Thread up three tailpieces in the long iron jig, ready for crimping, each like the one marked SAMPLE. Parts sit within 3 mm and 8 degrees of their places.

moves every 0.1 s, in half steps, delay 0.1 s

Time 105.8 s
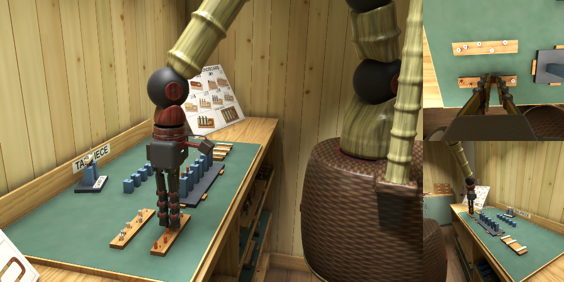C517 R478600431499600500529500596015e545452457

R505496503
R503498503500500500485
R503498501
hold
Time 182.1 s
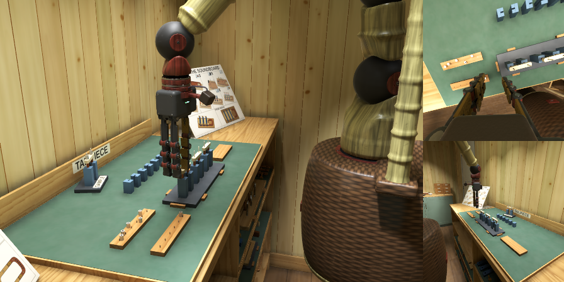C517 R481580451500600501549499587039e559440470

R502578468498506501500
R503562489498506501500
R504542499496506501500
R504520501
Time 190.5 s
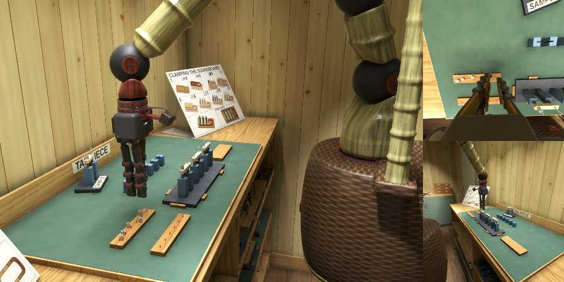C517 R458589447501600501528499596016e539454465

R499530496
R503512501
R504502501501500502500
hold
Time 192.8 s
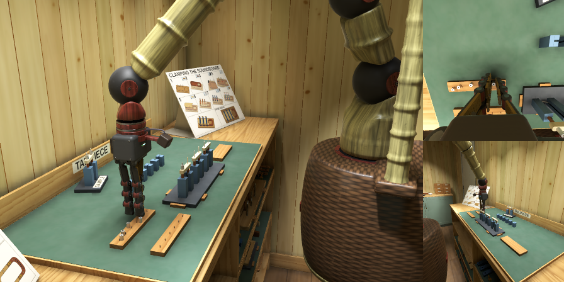C517 R457600446500600500529500596008e533460463

hold
hold
hold
R503480501
R505460503
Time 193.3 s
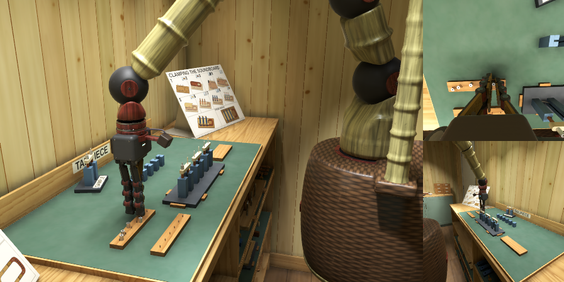C517 R457600446500600500529500596007e533460463

R510432511
R523416524
R535410543
R549418560
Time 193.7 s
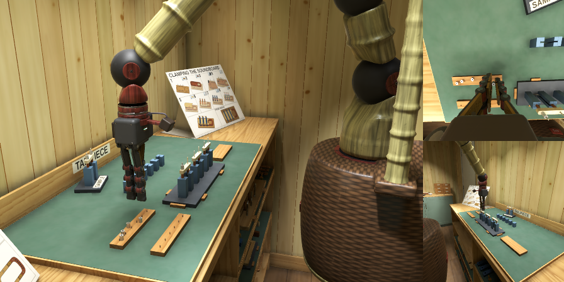C517 R458590448500600500528500596007e539453466

R558430574
R564440578
R567450583
R567460583
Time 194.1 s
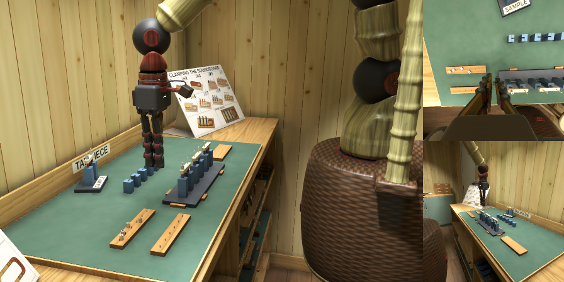C517 R469575461499600499528501596007e553442473

R561476577
R553494565
R535510541
R517518520
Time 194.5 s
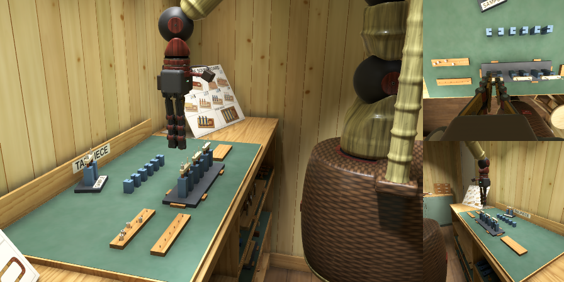C517 R481570476500600499529501596007e564436480

R506516506
hold
hold
hold
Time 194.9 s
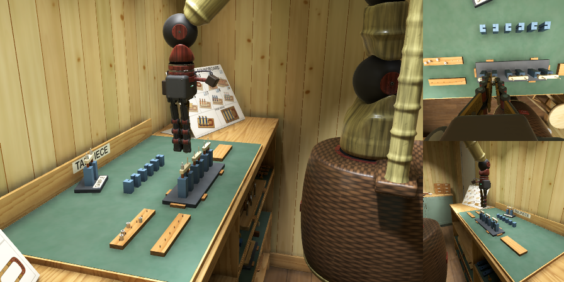C517 R483574479500600500528500596007e564437480

hold
hold
hold
hold
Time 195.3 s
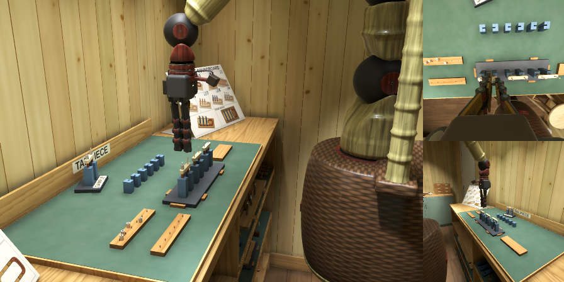C517 R483573479500600500529500596007e564437480

hold
R504498501
R504502501
R504506501
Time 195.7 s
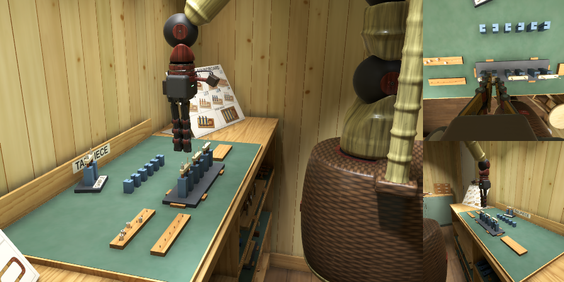C517 R483574479500600500529500596007e564437480

R504510501
R504510501
R504510501
R503508501
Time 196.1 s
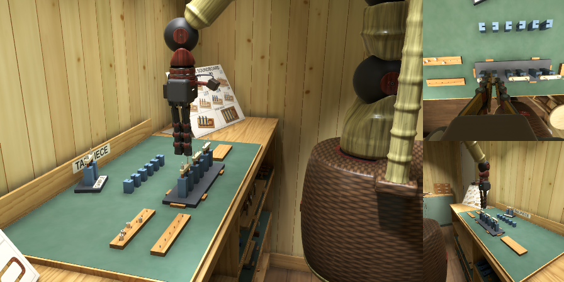C517 R483576479500600500529500596007e563438480

R503508501
R503508501
R503508501
R503510501
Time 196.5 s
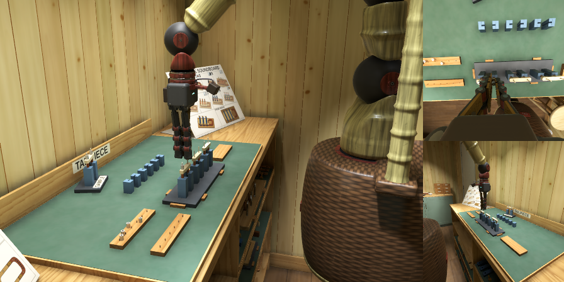C517 R483578479500600500529500596007e562438480

R503508501
R503508501
R503504501
R504502501498500501510
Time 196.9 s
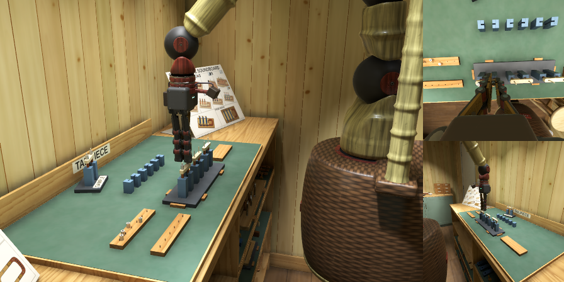C517 R483581479500600500529500596007e560439480

R504498501498500501509
hold
hold
hold
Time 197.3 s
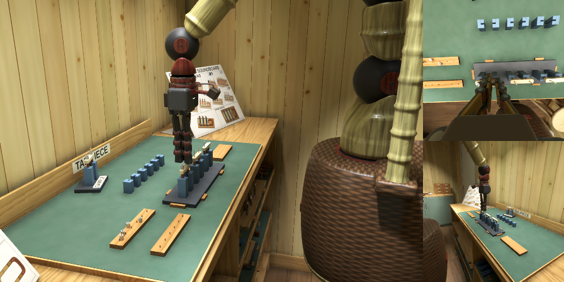C517 R483581479500600499529501596010e560440480

hold
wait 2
R503480501
R499464498
R489454478
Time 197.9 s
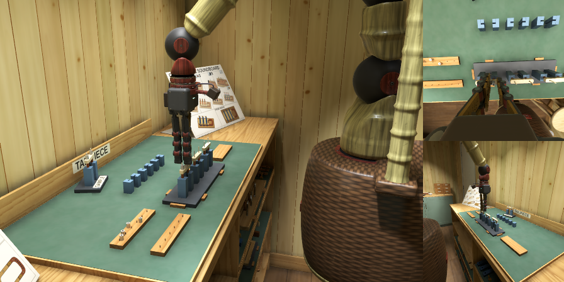C517 R483580479500600499528500596016e560439480

R475460456
R458480430
R445502415
R440522408500500500500
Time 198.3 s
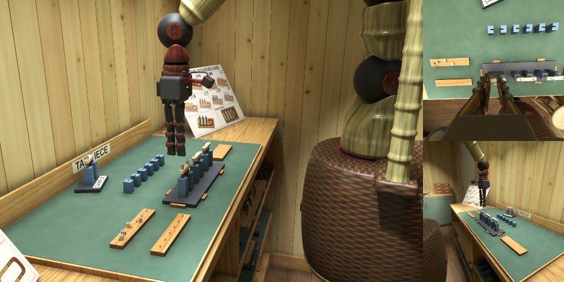C517 R478573471500600500529500596016e560438477

R442528407
R445532409
R445534411
R446540412
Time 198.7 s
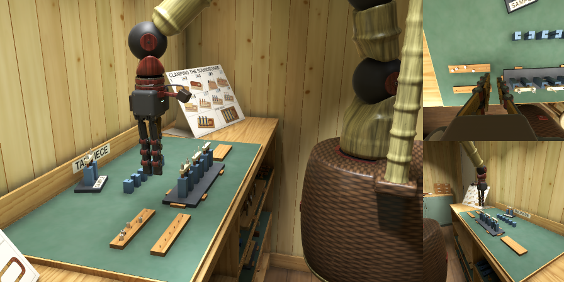C517 R467578454501600501529499596016e548446469

R449546416
R459550432
R469552451
R486542475
